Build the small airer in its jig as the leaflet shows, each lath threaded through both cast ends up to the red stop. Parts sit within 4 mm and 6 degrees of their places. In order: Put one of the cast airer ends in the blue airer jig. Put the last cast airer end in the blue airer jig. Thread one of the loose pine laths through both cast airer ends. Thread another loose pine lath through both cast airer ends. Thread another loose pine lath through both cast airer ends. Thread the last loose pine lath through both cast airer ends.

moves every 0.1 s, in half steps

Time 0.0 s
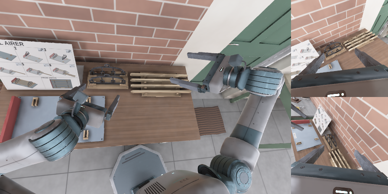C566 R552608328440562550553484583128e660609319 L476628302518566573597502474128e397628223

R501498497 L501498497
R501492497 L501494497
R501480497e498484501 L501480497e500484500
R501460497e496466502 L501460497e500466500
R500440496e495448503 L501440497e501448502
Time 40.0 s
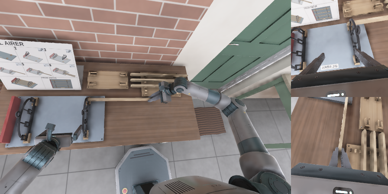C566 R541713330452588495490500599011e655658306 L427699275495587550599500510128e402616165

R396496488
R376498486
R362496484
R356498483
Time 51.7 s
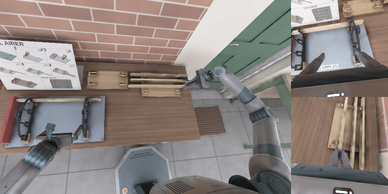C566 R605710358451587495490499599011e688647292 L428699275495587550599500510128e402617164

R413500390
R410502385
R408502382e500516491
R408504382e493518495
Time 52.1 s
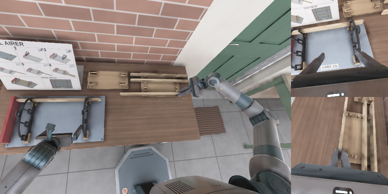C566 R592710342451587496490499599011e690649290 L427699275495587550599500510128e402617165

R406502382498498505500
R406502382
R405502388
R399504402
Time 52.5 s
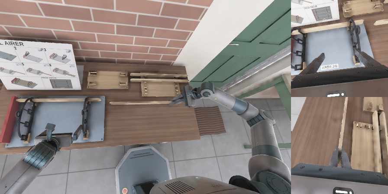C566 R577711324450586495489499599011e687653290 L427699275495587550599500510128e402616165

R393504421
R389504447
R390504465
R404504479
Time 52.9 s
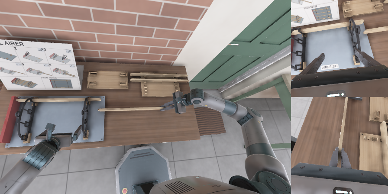C566 R561712314450586495489500599011e676660294 L427699275495587550599500510128e402616165

R424500487
R454498491
hold
R494498497
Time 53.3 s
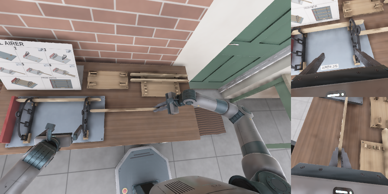C566 R551713313449586495489500599011e668663297 L427699275495587550599500510128e402616165

hold
hold
hold
R494500501
R487502500
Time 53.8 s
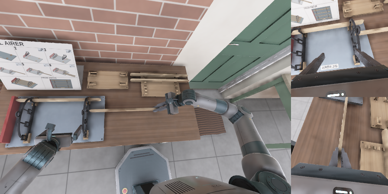C566 R551713313449586495489500599011e667663297 L427699275495587550599500510128e402616165

R479502500
R474500498
R466498496
R459498495
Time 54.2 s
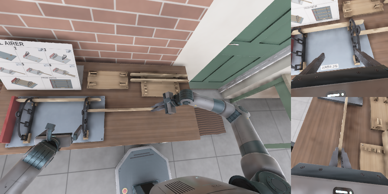C566 R547713313449586495489500599011e664664299 L427699275495587550599500510128e402616165

R442496493
R422496490e421510527
R398496488e398512530
R376496486
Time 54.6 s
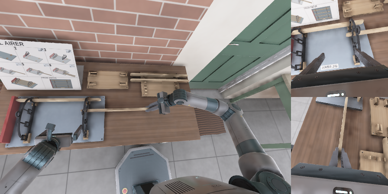C566 R536713312449586495489500599011e653666302 L427699275495587550599500510128e402616165

R362496482
R355496481
R355496481
R355496481
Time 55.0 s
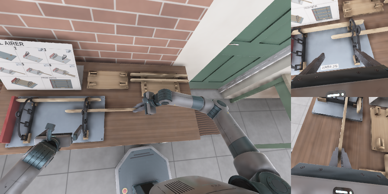C566 R514713310450586494489500599011e632668306 L427699275495587550599500510128e402617165

R355496481
R355496481
R359496483
R368496483
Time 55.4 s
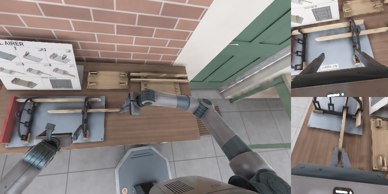C566 R492713307450586494489500599011e610667306 L427699275495587550599500510128e402617165

R392496486
R418496488
R451496493
R477496495501500502500
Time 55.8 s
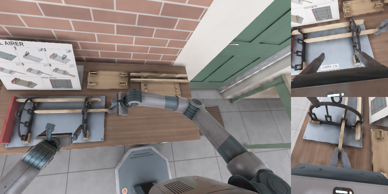C566 R477713306450586495489500599011e596666303 L427699275495587550599500510128e402617165

hold
hold
hold
R496496497
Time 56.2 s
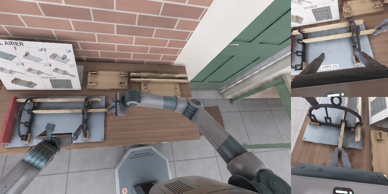C566 R476713305449586495490499599011e594665303 L427699275495587550599500510128e402617165

R490494499
R480494497
R475496496
R466496496
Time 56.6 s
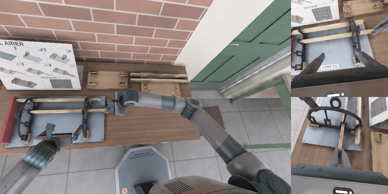C566 R473713305450586495489500599011e592665303 L427699275495587550599500510128e402617165

R459496495
R449496494
R436496492
R426498490
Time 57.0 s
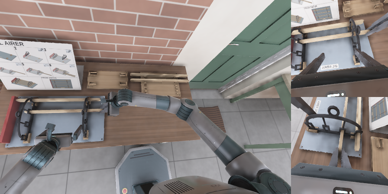C566 R464713304450586495489500599011e584663301 L427699275495587550599500510128e402617165

R422498490
R432498492
R446496493
R463496495
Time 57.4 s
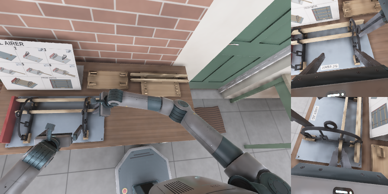C566 R455713304450586495489500599011e573660297 L427699275495587550599500510128e402617165

R475496496
hold
R494496497
hold
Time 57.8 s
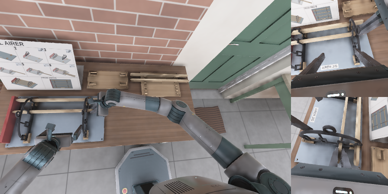C566 R452713303450586495489500599011e570659296 L428699275495587550599500510128e402617165

hold
hold
R502498499
hold
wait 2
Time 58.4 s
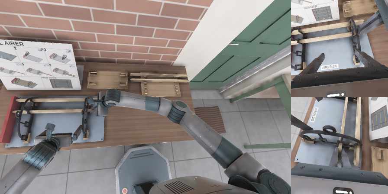C566 R452713303450586495489500599011e570659296 L427699275495587550599500510128e402617165

hold
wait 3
R502496499501500502523
R502498499500500500500
R504498498
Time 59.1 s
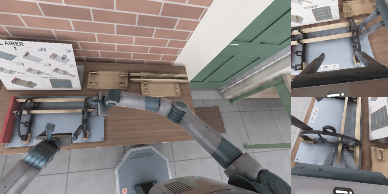C566 R452713304449586495489499599034e570659296 L427699275495587550599500510128e402617165

hold
hold
R512490498
R527480499
R552466504
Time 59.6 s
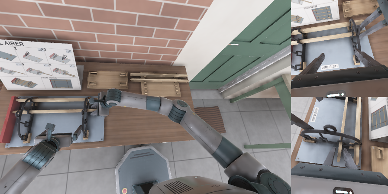C566 R453712303450586495489500599034e572659297 L427699275495587550599500510128e402617165

R584454511
R610452522
R630458534
R639470545
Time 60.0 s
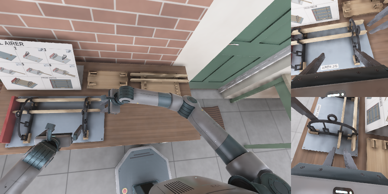C566 R469705307449586496490499599034e585659304 L427699275495587550599500510128e402617165

R643484554
R643492561498500501500
R644496563
R642498564
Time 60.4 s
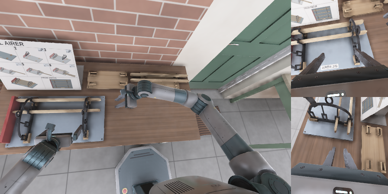C566 R491704317449586495490499599034e606660309 L427699275495587550599500510128e402617165

R644498563
R642498564e624498505
R642498564e623498499
R642500564
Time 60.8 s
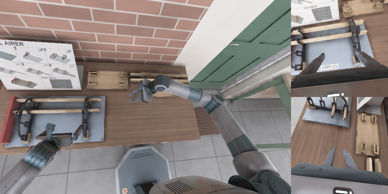C566 R509704325449586495490500599034e626660311 L427699275495587550599500510128e402617165

R642498564
R643500566500500500500
R642498564
R642498564
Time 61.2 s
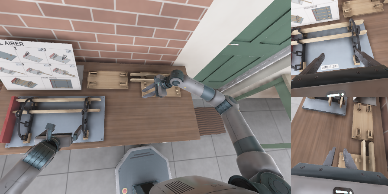C566 R533704337449586495490500599034e644658309 L427699275495587550599500510128e402617164

R642498564
R642498564
R643498566
R643498566
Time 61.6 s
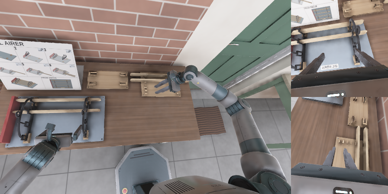C566 R552704346449586495490500599034e660655306 L427699275495587550599500510128e402617164

R642498564
R640498565501500502500
R640498565
R643498566
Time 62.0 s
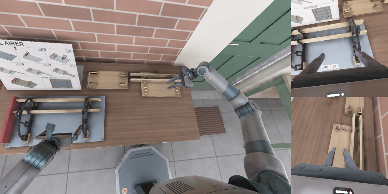C566 R573704356448585495490499599034e671652302 L427699275495587550599500510128e402617164

R643498566
R642500564500500500500
R640498565
R639498563
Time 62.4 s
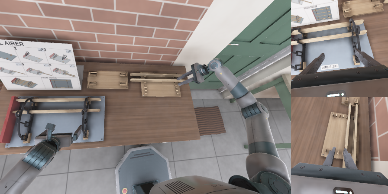C566 R597704367448585495489500599034e678648299 L427699275495587550599500510128e402617164

R634498562500500500500
R617498552
R593498541
R562500526
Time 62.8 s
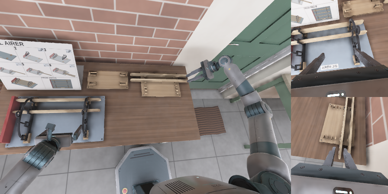C566 R614704376447585495489500599034e680645299 L428699275495587550599500510128e402617164

R534498513
hold
hold
hold
hold
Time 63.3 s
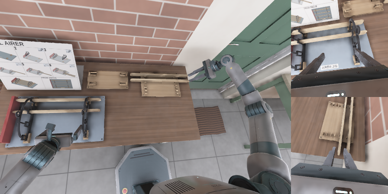C566 R617704377448585495489500599034e680645300 L427699275495587550599500510128e402617164

R495510498
R487524498
R477540496
R471550497
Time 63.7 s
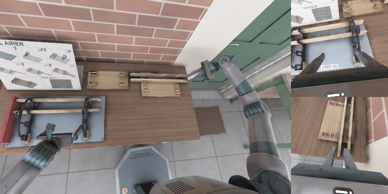C566 R615708377448585495489500599034e679646300 L428699275495587550599500510128e402617164

R469554497
R469554497
R472548495
R477538495
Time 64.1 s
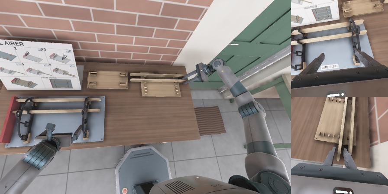C566 R610716377448585495489500599034e675650301 L427699275495587550599500510128e402617164

R485524497
hold
hold
R501500497501500502466
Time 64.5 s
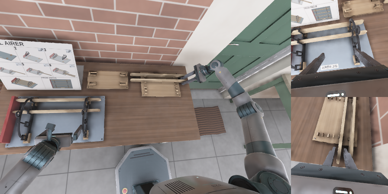C566 R609718377448585495489500599034e674652301 L427699275495587550599500510128e402617164

hold
hold
hold
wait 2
R502482499
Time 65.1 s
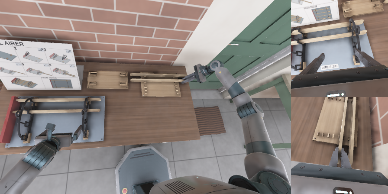C566 R609719376447585495489499599011e674652300 L427699275495587550599500510128e402617164

R502464499
R502446499500500500500
R501440497
R501454497
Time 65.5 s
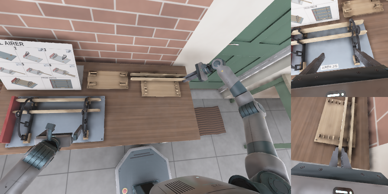C566 R609714377448585495489499599011e675649301 L427699275495587550599500510128e402617164

R501470497
hold
hold
hold
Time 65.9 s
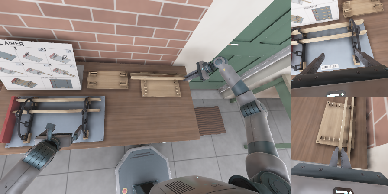C566 R609709377448585495489499599011e676648301 L427699275495587550599500510128e402617164

hold
R492498481
R483498461
R469500430
R457500405499500503500
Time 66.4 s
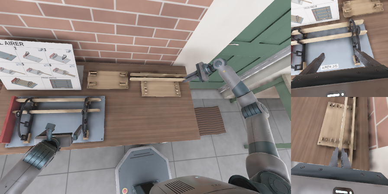C566 R607709372448585495490499599011e679649299 L427699275495587550599500510128e402617164

R448500385
R442502372
R439502367
R437502363
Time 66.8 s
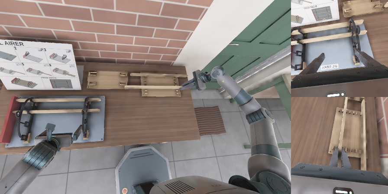C566 R598710355448585496490499600011e687651291 L427699275495587550599500510128e402617164

R437502363
R439502363
R439502363
R439502363
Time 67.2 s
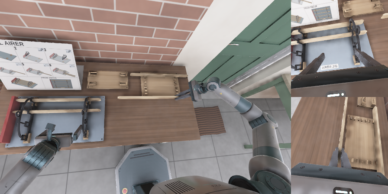C566 R589711334448585496490499600011e692653286 L427699275495587550599500510128e402617165

R437500363
R437500363
R435500364
R433502368
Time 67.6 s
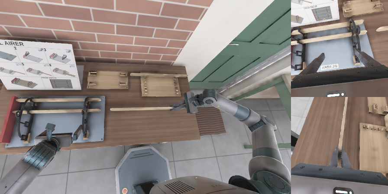C566 R579711314448585495490499599011e692657283 L427699275495587550599500510128e402617165

R423502385
R413504406
R399502436
R396504459
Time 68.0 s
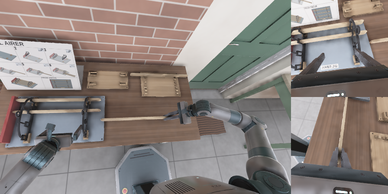C566 R569712299448585495490499599011e684665284 L427699275495587550599500510128e402617165

R405502476
R426502486e429528529
R452500492
hold
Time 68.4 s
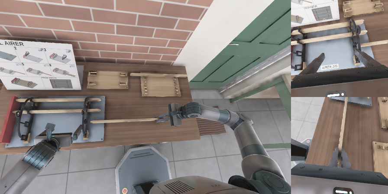C566 R554713296448585495490500599011e672671289 L427699275495587550599500510128e402617165

hold
hold
hold
R495496498501500502500
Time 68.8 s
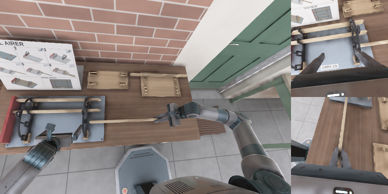C566 R552713295448585495490500599011e671671290 L427699275495587550599500510128e402617165

R488496500
R480496497
R473496496
R466498496
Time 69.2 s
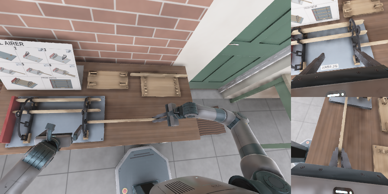C566 R549713295447585495490499599011e668672291 L427699275495587550599500510128e402617165

R459498495
R442498493
R422498490
R398498488
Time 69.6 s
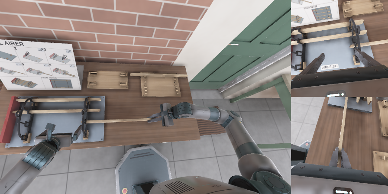C566 R540713295447585495489500599011e660674293 L427699275495587550599500510128e402617165

R375498484
R363496483
R356496483
R354496484
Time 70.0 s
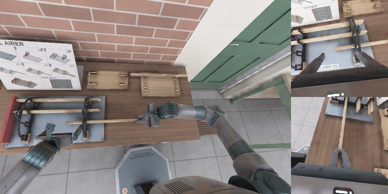C566 R522713293448585495489500599011e639678297 L427699275495587550599500510128e402617165

R354498484
R354498484
R356498483
R361496483
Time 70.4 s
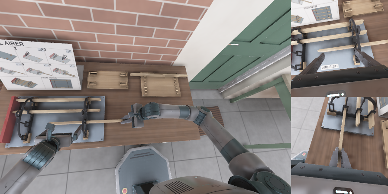C566 R499713290448585494489500599011e616679298 L427699275495587550599500510128e402617165

R369496485
R390496487
R418496488
R451496493
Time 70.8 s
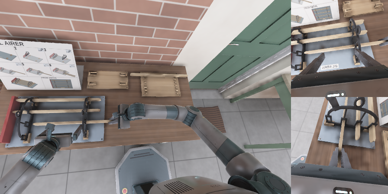C566 R480713288448585495490500599011e598677296 L427699275495587550599500510128e402617165

hold
hold
hold
hold
R495498498
